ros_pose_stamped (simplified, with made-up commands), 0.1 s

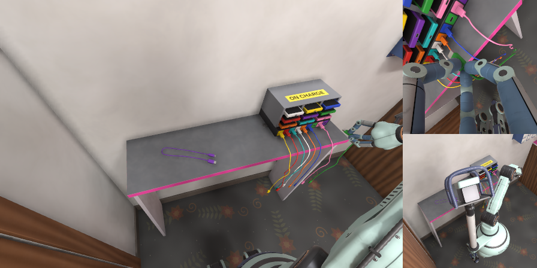R 322 -498 974, 60 4 -80, -79 -11 -60, 7, tips 0 -22 144, 6 -3 143, -6 -3 143. Base. Head -15 50. Camera 46 190 1524, 62 -17 -77, -26 -97 0
pose: {position: {x: 0.3216, y: -0.4980, z: 0.9738}, orientation: {x: -0.711, y: 0.627, z: -0.223, w: 0.228}}
gripper: {position: 0.0073}
thumb: {thumb_x: 0.0000, thumb_y: -0.0220, thumb_z: 0.1438}
index: {index_x: 0.0058, index_y: -0.0032, index_z: 0.1432}
middle: {middle_x: -0.0056, middle_y: -0.0031, middle_z: 0.1430}
base: {forward: 0.0000, left: 0.0000, turn_left: 0.000}
head: {pan: -0.263, tilt: 0.873}

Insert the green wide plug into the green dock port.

pose: {position: {x: 0.3491, y: -0.4974, z: 0.9220}, orientation: {x: -0.687, y: 0.646, z: -0.237, w: 0.234}}
gripper: {position: 0.0089}
thumb: {thumb_x: 0.0000, thumb_y: -0.0221, thumb_z: 0.1442}
index: {index_x: -0.0033, index_y: -0.0068, index_z: 0.1371}
middle: {middle_x: 0.0035, middle_y: -0.0064, middle_z: 0.1373}
